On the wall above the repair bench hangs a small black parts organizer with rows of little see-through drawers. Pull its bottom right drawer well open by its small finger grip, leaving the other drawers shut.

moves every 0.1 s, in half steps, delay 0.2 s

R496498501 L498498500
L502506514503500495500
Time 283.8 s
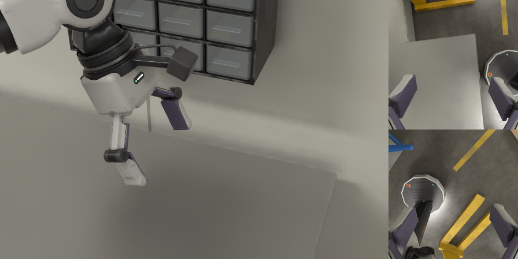C537 R556632245500600500543500410096e484606229 L487624399538592489454509412096e400596368

L512520534506502487500
L522534557510504478500
L532546578516506473500
L535548583521506470500
L536548581523504468500
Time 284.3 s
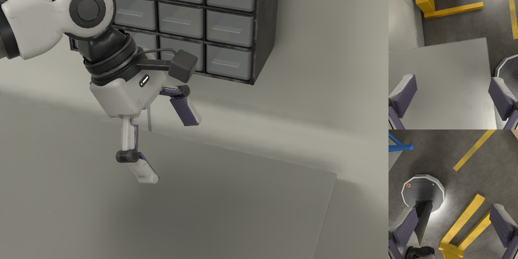C537 R555632245500600500543500410096e484606229 L492631410550586494453521414096e397598374

L534544577525502467500
L531540574527502469490
L531536572529500471500
R498500498 L528532570529498471483
L526530569530496473500
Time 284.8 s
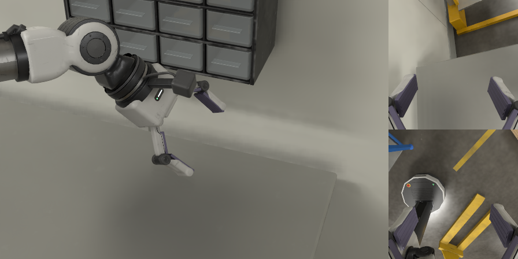C537 R555632246500600500543500410096e483606229 L502643432573567511462554425083e394602386

L524526569530494475490
L520520568530490476500
L516520568531486478491
L512516569531484480500
L510516569531484482491
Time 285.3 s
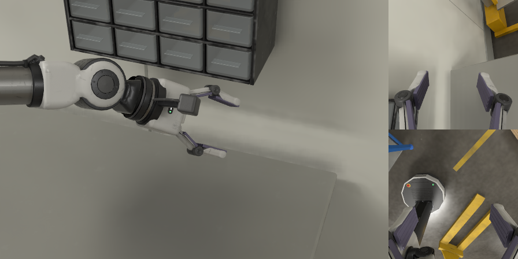C537 R555632246500600500543500410096e483606229 L508650451583545532480578441060e395607395

L504512572532480486500
L498512573532476488490
L494512572531472493500
L490510569530472495491
L487510565528470497500
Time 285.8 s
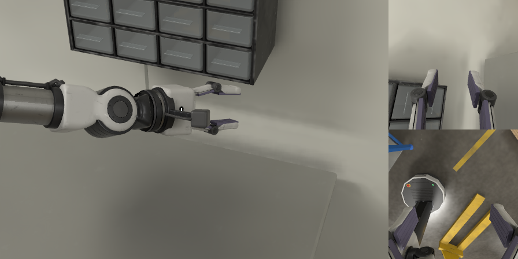C537 R555632246500600500543500410096e483606228 L509654470578525557498593463039e401613402

L485510564526470500496
L484510562524468500500
L484510560523466502500
L483512552521466504500
L484512547521466506500
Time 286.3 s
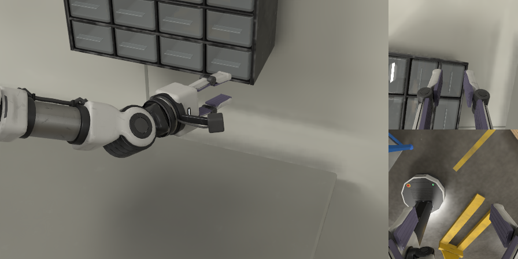C537 R555632246500600500543500410096e483606228 L506657485562512578504598482030e410619405

L485510541519466507500
L485512533515468506500
L490510522511474506500
L493508515509480505500
L495504507507488503500
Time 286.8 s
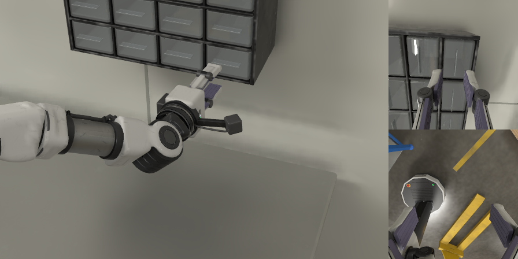C537 R556632246500600500543500410096e483606228 L503660496538502593501600498030e422627405

L496500501502494502500
hold
hold
hold
hold
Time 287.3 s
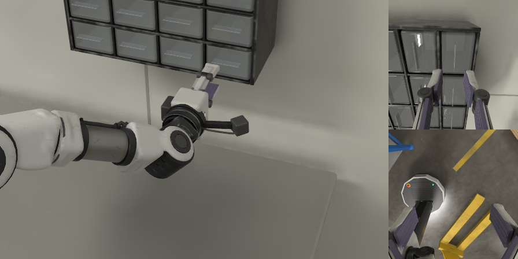C537 R555632245500600500543500410096e483606228 L502661497532500595500600500030e425628405

hold
hold
L495498497
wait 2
L498498502
L504498513
L511500529
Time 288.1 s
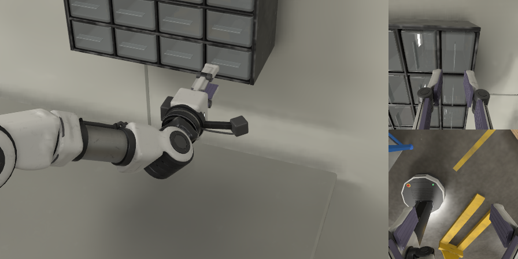C537 R555632245500600500543500410096e483606228 L502661497532500595500600500030e424628405

L517502540500500498500
L518502544502502498490
L515500538
L509498531
L506496521500500500500
